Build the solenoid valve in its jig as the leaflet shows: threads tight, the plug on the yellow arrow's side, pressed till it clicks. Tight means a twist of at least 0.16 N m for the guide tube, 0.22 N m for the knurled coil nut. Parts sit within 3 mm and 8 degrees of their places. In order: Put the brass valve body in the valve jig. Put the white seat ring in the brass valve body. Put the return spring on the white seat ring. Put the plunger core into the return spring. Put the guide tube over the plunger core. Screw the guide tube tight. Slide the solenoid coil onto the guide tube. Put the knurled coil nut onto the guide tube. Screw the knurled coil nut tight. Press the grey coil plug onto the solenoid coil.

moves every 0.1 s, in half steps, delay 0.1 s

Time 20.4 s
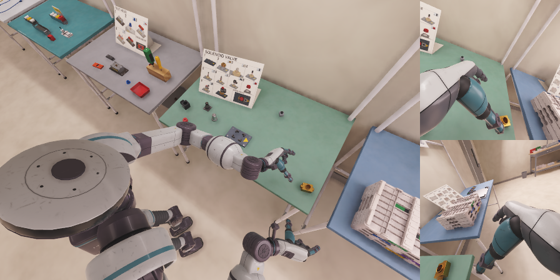C561 R576749262555564553570499428086t521486652i521629653m508555593e480742152 L577743337575561475472496404085t521514652i521371653m509446593e442744392

L507502468504502501500e521498483
L506504472504502501500
L506504479
L502502484503502500500
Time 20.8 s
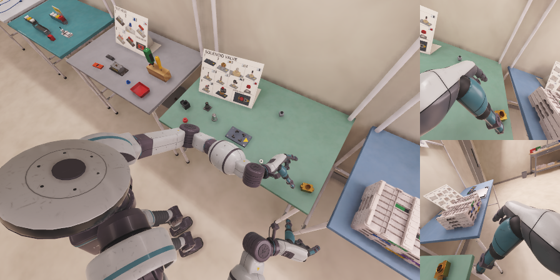C561 R576749262555564553570499429086t521486652i521629653m508555593e480742152 L579744331575562476471499404085t521514652i521371653m509446593e446744388

L500500490
L501498496
L501500498
hold
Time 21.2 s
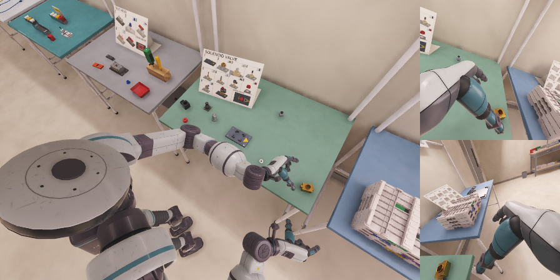C561 R576749262555564553570499429086t521486652i521629653m508555593e480742152 L579744330575562476470500405085t521514652i521371653m509446593e446744387

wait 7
L500502500i500502501
L501514498t500497501i500511502
L503530500t500493501i500514502e495506496
L506556499t500490501i500515501e489512494
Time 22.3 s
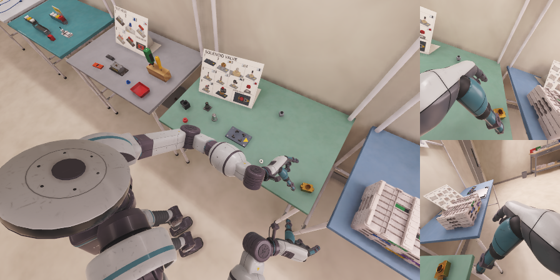C561 R576749262555564553570499429086t521486652i521629653m508555593e480742152 L579746330575562476470500405080t522513652i521378654m509446593e445745387

L510574497t500489501i500511500e487520487
L518584493t500490500i500511500e493524480
L527574491t500490500i500511500e502518474
L529554492t500489500i500504500e510510475
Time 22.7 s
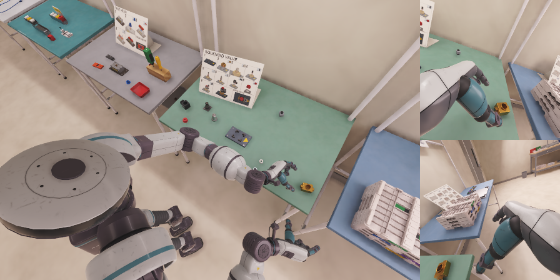C561 R576749262555564553570499429086t521486652i521629653m508555593e480742152 L582761329575562476470500405059t522499653i521393655m509446593e444749383

L523532493t500489500i500504500e510504480
L512514497t500489500i500504500
Lt500494500i501510499m500500499
Lt500501500i500501500m499500500
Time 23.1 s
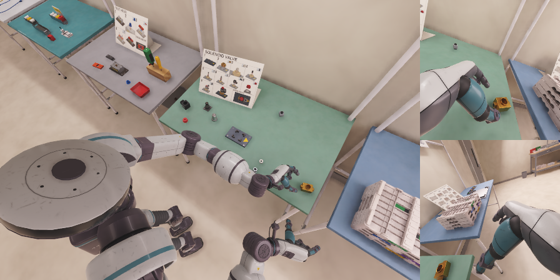C561 R576749262555564553570499429086t521486652i521629653m508555593e480742152 L586768328575562476470500405043t522486653i521400655m509446593e445750381

Lt500501500i500499500m500500501
Lt500498500i500499500m500500501
Li500499500
hold
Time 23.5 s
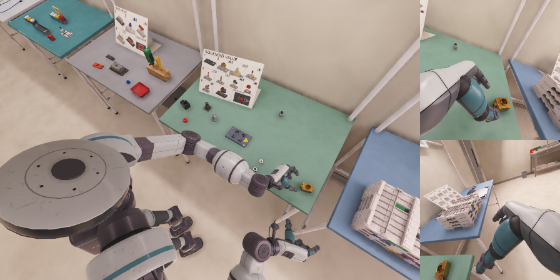C561 R576749262555564553570499429086t521486652i521629653m508555593e480742152 L586767328575562476470500405041t522486653i522402654m508446593e445750381

L500500500i500499500
hold
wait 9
L512510497
L526520492
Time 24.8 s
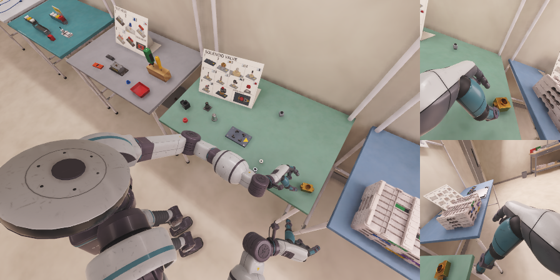C561 R576749262555564553570499429086t521486652i521629653m508555593e480742152 L587768328575562476470500405040t522484653i522401654m508446593e446750380

L544534489
L554542486e534496463
L550542488e532494464
L539532489e524496468
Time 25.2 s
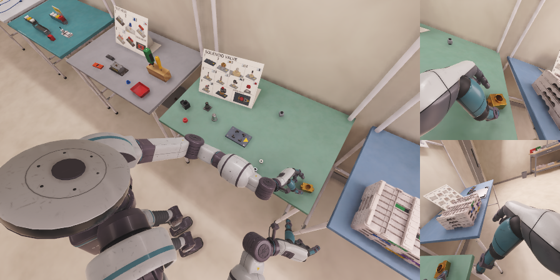C561 R576749262555564553570499428086t521486652i521629653m508555593e480742152 L598776325575562476470500405040t522484653i522401654m508446593e452749373

L529526489501500498500e519498472
L522520491
L512512497
hold
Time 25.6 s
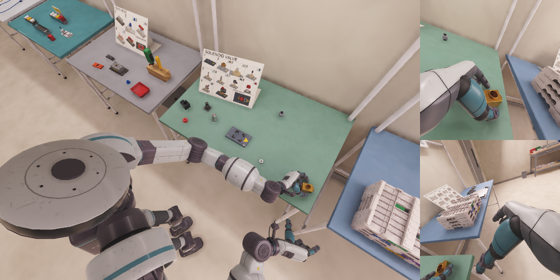C561 R576749262555564553570499428086t521486652i521629653m508555593e480742152 L603780323575562477470500405040t522484653i522401654m508446593e455749368

hold
L498500499t500498500i500502500
Lt500495500i500505500
hold
Lt500496500i500505500
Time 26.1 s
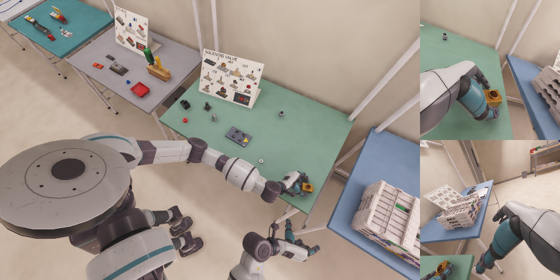C561 R576749262555564553570499429086t521486652i521629653m508555593e480742152 L602780323575562477470500405036t522481653i522404654m508446593e455749368

Lt499496500i500504500
Lt499496500i500504500
Lt500496500i501504500
Lt500496500i500504500
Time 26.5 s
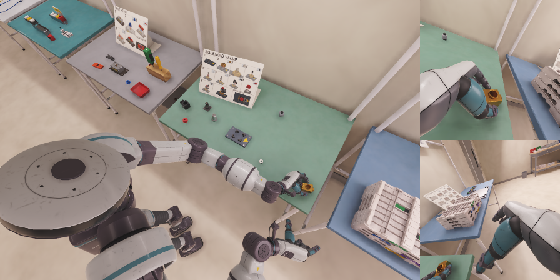C561 R576749262555564553570499429086t521486652i521629653m508555593e480742152 L602780323575562477470500405029t521477653i522408654m509446593e455749368

Lt500496500i500504500
Lt500495500i500504500
Lt500495500i500504500
Lt500495500i500504500
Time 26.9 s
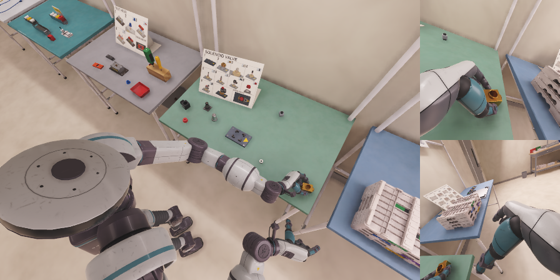C561 R576749262555564553570499429086t521486652i521629653m508555593e480742152 L602780323575562477470500405022t521472654i522413655m509446593e455749368

Lt500499500i500501500
Lt501490498i501509498m500500498
Lt502480495i503518495m500501496
Lt503474492i504525493
Lm500500496
Lt502474493i504525493m500500496
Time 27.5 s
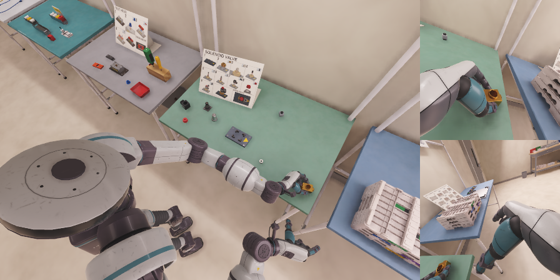C561 R576749262555564553570499429086t521486652i521629653m508555593e480742152 L602781323575562477470500405018t521469653i523415654m509446590e455749368

Lm500500496
Lm500500496
Lm500500496
hold
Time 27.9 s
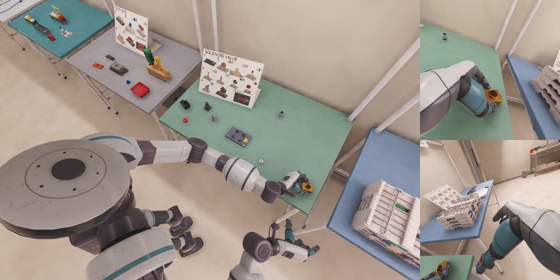C561 R576749262555564553570499429086t521486652i521629653m508555593e480742152 L602781323575562477470500405018t521469653i523415654m509446585e455749368

Lm500500496
hold
hold
Lm500499498
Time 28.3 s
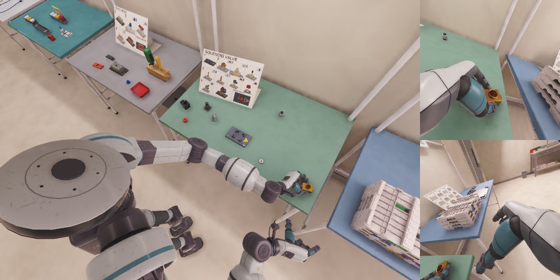C561 R576749262555564553570499429086t521486652i521629653m508555593e480742152 L602781323575562477470500405018t521469653i523415654m509445579e455749368

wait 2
L499484502
L495468506
L476452524500502500500e484490543
L451448548500504500500t506475493m500499500e463490570
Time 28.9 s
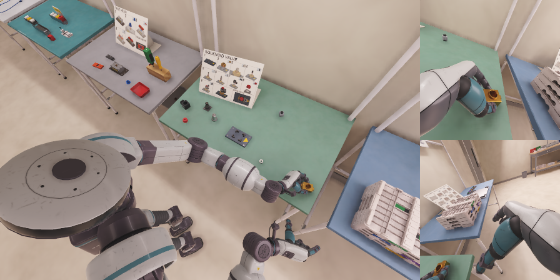C561 R576749262555564553570500429086t521486652i521629653m508555593e480742152 L602776324575562477470500405018t519469653i523415655m509445579e454748372

L431454570500508500500e438494591
L419464582500510500500e420494600
L413478587499510502500e411490603
L413484587499510502500e406486599
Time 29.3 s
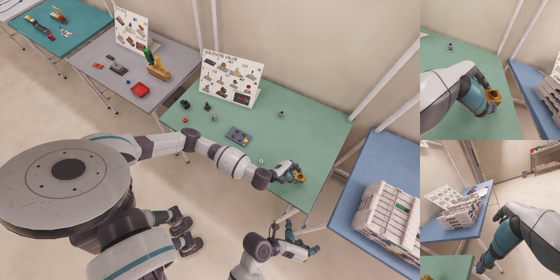C561 R576749262555564553570500429086t521486652i521629653m508555593e479742152 L587768339573562473465501406019t520469653i523415654m509444579e438747392

L414486585500510500500e402482591
L413488587500510500500e398476586
L413486587498508499500e397468582
L412488588497508500500e395462578
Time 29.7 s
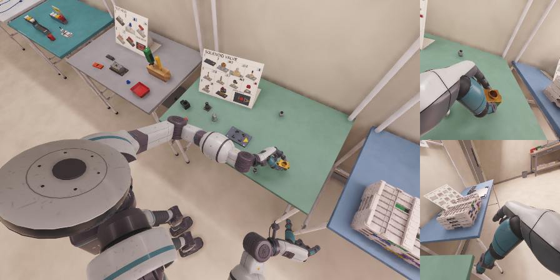C561 R576749262555564554570500429086t521486652i521629653m508555593e479741152 L568766357571563468459501409019t520469653i523415654m509444579e417742410

L411490586499508502500e392458571
L413488587500508500500e390450567
L413488587500508500500e390444561
L412490588499510502500e389438556
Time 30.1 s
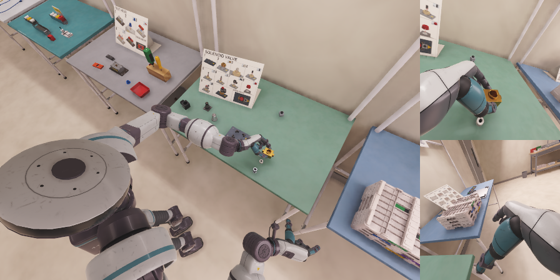C561 R576749262555564554570500429086t521486652i521629653m508555593e479741152 L550764375569563464454500411019t520469653i523415654m509444579e394732424

L413490587499510502500e390434551
L413492587500510500500e391428543
L411498586500510500500e392424535
L414500585498510499500e398422527
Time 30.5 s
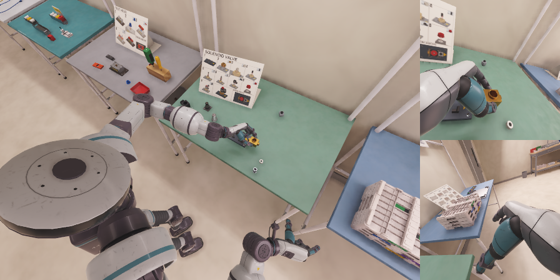C561 R576749262555564553570500429086t521486652i521629653m508555593e480742152 L531763393566563460448500415019t520469653i523415654m509444579e371718433

L420516577497508500500e414436517
L434524566499506502500t506474493e434454507
L460530542500504500500e462478501
L483530519500504500500
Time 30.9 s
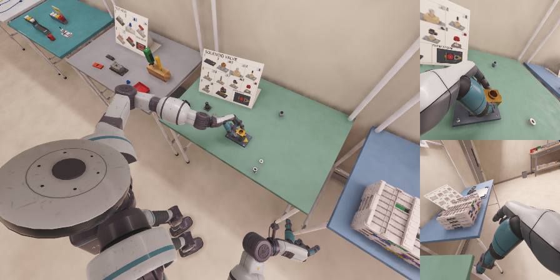C561 R576748262555564553570499429086t521486652i521629653m508555593e480742152 L516767408564563456444499417019t521469653i523415654m509444579e357708435

L496520502
hold
L498498499
hold
